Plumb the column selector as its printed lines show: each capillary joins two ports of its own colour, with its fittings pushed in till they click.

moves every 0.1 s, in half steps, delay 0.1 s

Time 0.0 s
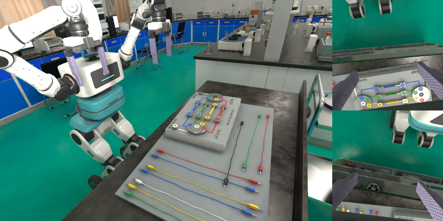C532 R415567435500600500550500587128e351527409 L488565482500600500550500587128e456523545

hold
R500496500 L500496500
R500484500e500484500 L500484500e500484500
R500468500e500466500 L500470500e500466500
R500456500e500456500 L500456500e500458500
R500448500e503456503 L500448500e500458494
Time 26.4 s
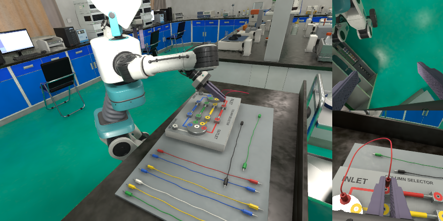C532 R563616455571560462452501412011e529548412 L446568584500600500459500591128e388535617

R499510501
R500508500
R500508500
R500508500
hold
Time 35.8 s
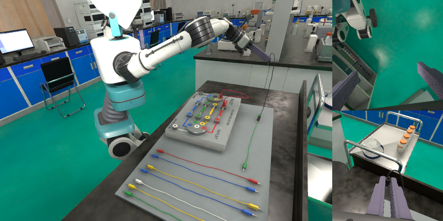C532 R616572471579558481477500403011e524527419 L447568584500600500459500591128e388535616

R390552542
R386558537
R386560537499500501500
R386558537
R386558537e505500555
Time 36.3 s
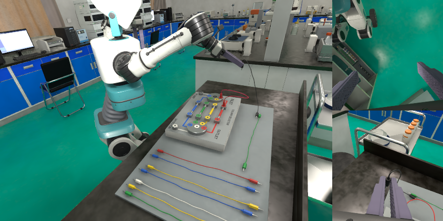C532 R585585485580557482478500402011e525526427 L446568584500600500459500591128e388535617

R385560536e505502566
R385560536e506510575
R386558537
R390558539e495518598
R400556534e482506599
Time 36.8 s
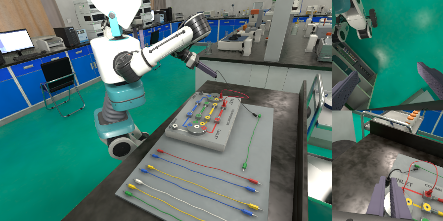C532 R557599495580557482478500403011e526528443 L446568584500600500459500591128e388535617

R427554524e484512579
R456550514
R485546505
R501538501
R506522500
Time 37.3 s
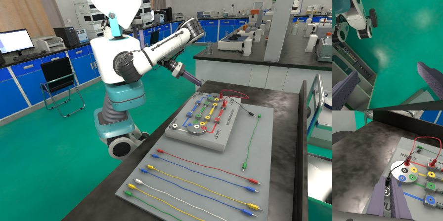C532 R540614500580558481477500403011e524534463 L447568584500600500459500591128e388535616

hold
hold
R500500500
hold
R500502500
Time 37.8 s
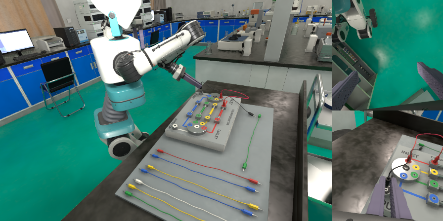C532 R541616500579558481477500403011e524535462 L446568584500600500459500591128e388535616

R499510499
R500516497
R501514499
R500508500
R500508500
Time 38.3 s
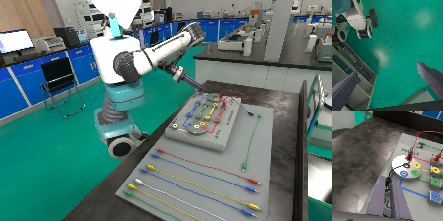C532 R541618500580558481477500403011e524536463 L446568584500600500459500591128e388535616

R500510500
R500514500500500503500
R500518500
R500518500
R499524499500500506500
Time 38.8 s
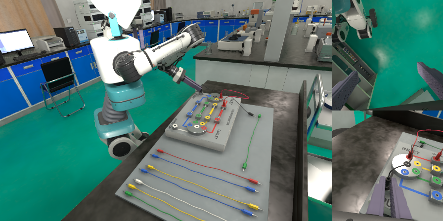C532 R541620500580557481477500403011e524538464 L446568584500600500459500591128e388535616

R499528499500500508500
R499526499502500510500
hold
R497524497
hold
hold
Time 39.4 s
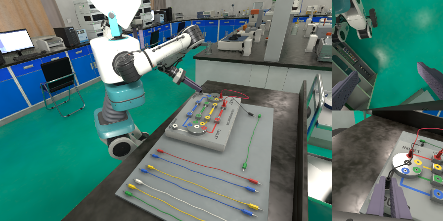C532 R541621500580557481477500403011e525539464 L446568584500600500459500591128e388535617

R499512499500498506500
R500504500500500503510
R500502500500500503500
hold
hold
hold
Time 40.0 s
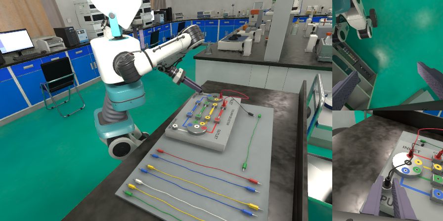C532 R541622500579558481477500403021e525539464 L446568584500600500459500591128e388535616

R500498500500500500500
hold
hold
hold
R482480505
